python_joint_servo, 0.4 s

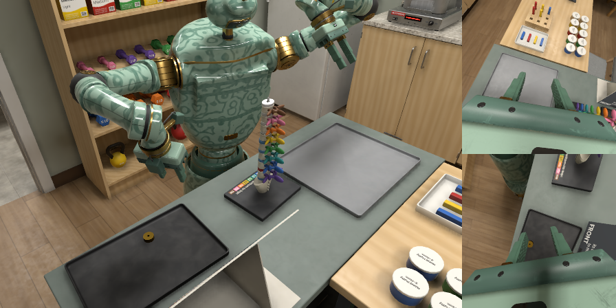R joints 130 52 -108 77 -102 126 -156, 546 -331 956, -25 25 -94, 67 74 1, 46. L joints 159 49 -95 127 -134 132 47, 467 242 1134, 63 28 -73, 40 -91 0, 53. Torso joints 174. Base. Camera 1227 -463 1503, -75 32 -58, 40 91 -1
right.servo_j([2.266, 0.907, -1.885, 1.351, -1.772, 2.199, -2.727])
right.gripper.move(0.046)
left.servo_j([2.769, 0.858, -1.652, 2.211, -2.333, 2.296, 0.814])
left.gripper.move(0.053)
torso.move(0.174)
base.move(0.000, 0.000, 0.000)

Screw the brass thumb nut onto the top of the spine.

right.servo_j([2.153, 1.048, -1.908, 1.460, -1.923, 1.898, -2.720])
left.servo_j([2.769, 0.859, -1.652, 2.211, -2.334, 2.296, 0.814])
